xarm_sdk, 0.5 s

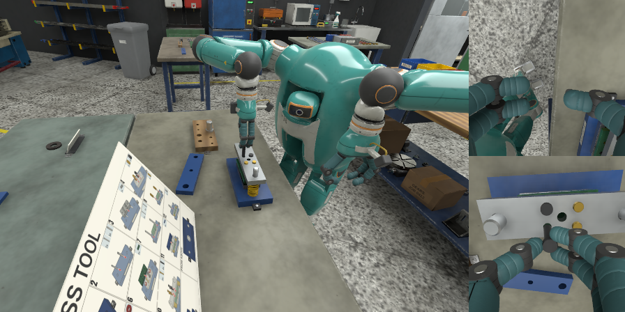R 403 15 151, 2 3 -100, 44 90 4, 6, tips 0 -12 146, 12 11 147, -12 11 147. L 348 330 176, 0 0 -100, 89 -45 0, 30, tips 0 24 130, 12 -23 131, -12 -23 131. Base. Camera 834 517 553, -51 -65 -57, -80 60 3
right.set_servo_cartesian([402.8, 15.3, 150.6, 177.9, -0.1, 154.1])
right.set_gripper_position(39)
right.move_thumb(0.0, -11.8, 145.7)
right.move_index(11.5, 11.1, 147.1)
right.move_middle(-11.5, 11.0, 146.7)
left.set_servo_cartesian([347.6, 330.0, 176.0, -180.0, 0.3, 63.5])
left.set_gripper_position(202)
left.move_thumb(0.0, 23.9, 129.7)
left.move_index(11.5, -23.1, 130.8)
left.move_middle(-11.5, -23.3, 131.1)
base.move(0.0, 0.0, 0.0)

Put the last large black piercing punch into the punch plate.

right.set_servo_cartesian([403.0, 15.2, 147.0, 177.4, -0.2, 154.1])
right.set_gripper_position(0)
right.move_thumb(0.0, -6.5, 143.3)
right.move_index(11.5, 5.0, 145.0)
right.move_middle(-11.5, 7.0, 145.3)
left.move_thumb(0.0, 24.4, 129.7)
left.move_index(11.5, -23.5, 130.9)
left.move_middle(-11.5, -23.9, 131.0)
base.move(0.1, 0.0, 0.0)
